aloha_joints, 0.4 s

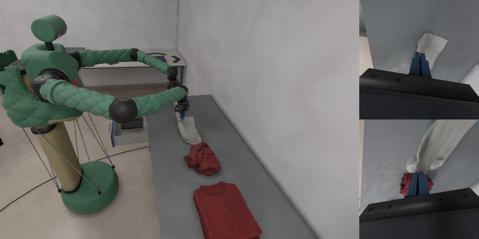R joints 98 44 -107 95 91 -74 99, 862 -245 1061, 9 0 -100, 75 66 7, 2. L joints 86 33 -90 92 81 -85 -30, 862 95 1063, 9 0 -100, 100 1 9, 2. Torso joints 783. Base. Camera 569 -1282 1814, 21 79 -58, 98 -21 5
[1.501, 0.575, -1.571, 1.610, 1.420, -1.486, -0.523, 0.02, 1.713, 0.765, -1.875, 1.651, 1.581, -1.293, 1.731, 0.02, 0.783, 0.000, 0.000, 0.000]

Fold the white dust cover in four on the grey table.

[1.452, 0.613, -1.601, 1.712, 1.401, -1.457, -0.463, 0.00, 1.668, 0.806, -1.899, 1.751, 1.538, -1.265, 1.797, 0.03, 0.784, 0.000, 0.000, 0.000]
